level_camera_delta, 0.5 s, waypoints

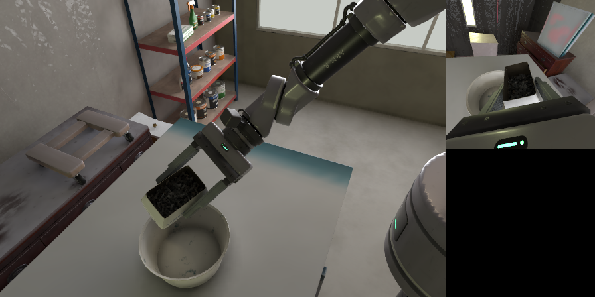R -111 440 364, -77 51 -39, -62 -43 66, 71. Camera 1874, -4 67 74, 100 5 0

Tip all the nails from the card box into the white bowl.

R498495503511493508494
